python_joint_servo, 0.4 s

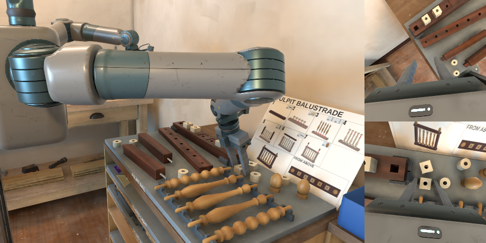R joints 94 34 -116 104 -116 60 81, 682 -182 39, 37 0 -93, -1 -100 0, 54. L joints 123 68 -120 122 -87 71 27, 539 359 218, 24 -11 -97, -42 -91 0, 60. Torso joints 752. Base. Camera 33 -869 497, 48 82 -30, 87 -50 3
right.servo_j([1.644, 0.599, -2.030, 1.807, -2.030, 1.049, 1.410])
right.gripper.move(0.054)
left.servo_j([2.145, 1.188, -2.092, 2.137, -1.512, 1.238, 0.474])
left.gripper.move(0.060)
torso.move(0.752)
base.move(0.000, 0.000, 0.000)

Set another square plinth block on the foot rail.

right.servo_j([1.644, 0.598, -2.030, 1.806, -2.028, 1.049, 1.408])
right.gripper.move(0.022)
